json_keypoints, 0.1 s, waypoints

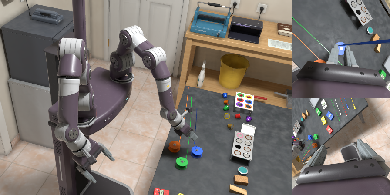R 290 -398 1106, 43 27 -86, -24 -88 -40, 94. L 506 147 914, 56 37 -74, 73 -65 23, 21. Base. Camera 722 -1111 2082, -29 74 -60, 90 42 8
{"right": {"points": [237.6, -430.5, 1209.3, 303.5, -347.7, 1128.9, 275.7, -448.4, 1083.2]}, "left": {"points": [438.3, 101.9, 1003.0, 520.6, 133.3, 919.1, 490.8, 159.8, 909.7]}, "base": [0.0, 0.0, 0.000]}

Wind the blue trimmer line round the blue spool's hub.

{"right": {"points": [236.8, -430.4, 1209.5, 302.3, -347.6, 1128.9, 275.3, -448.7, 1083.7]}, "left": {"points": [403.8, 82.2, 1037.5, 483.2, 119.5, 953.1, 451.0, 142.7, 943.0]}, "base": [-0.1, 0.0, 0.000]}
